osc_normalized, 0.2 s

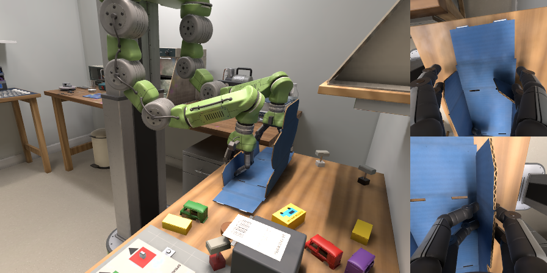R 439 -62 800, -8 0 -100, -100 -2 8, 0, tips 18 -4 145, 18 8 146, -18 8 146, -18 -5 145. L 487 168 830, 0 1 -100, 99 -15 0, 126, tips 18 74 146, 18 -74 146, -18 -74 147, -18 73 147. Base. Camera 732 -762 1199, -49 80 -34, 85 53 3

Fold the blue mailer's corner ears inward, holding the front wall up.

[0.000, 0.000, 0.000, 0.000, 0.000, 0.000, 1.00, 0.000, 0.000, 0.000, 0.000, 0.000, 0.000, 0.000, 0.000, 0.000, 0.000, 0.000, 0.000, 0.000, -0.007, 0.001, 0.000, 0.002, 0.013, -1.00, 0.000, 0.000, 0.000, 0.000, 0.000, 0.000, 0.000, 0.000, 0.000, 0.000, 0.000, 0.000, 0.000, 0.000, 0.000]
